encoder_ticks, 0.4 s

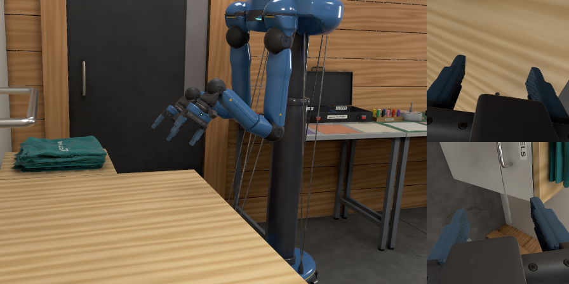R joints -19 -14 128 -13 -76 -71, 462 -132 903, 64 0 -77, 77 -1 64, 80. L joints 6 -6 137 4 -96 -95, 467 244 970, 56 0 -83, -83 0 -56, 80. Torso joints 677. Base. Camera 967 1991 1384, -33 -92 -23, -94 33 4
1829,1888,3502,1904,1186,1237,80,2121,1977,3604,2092,951,969,80,677,0,0,2048

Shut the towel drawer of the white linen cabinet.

1827,1881,3518,1904,1176,1237,80,2120,1977,3604,2091,951,969,80,677,0,0,2048
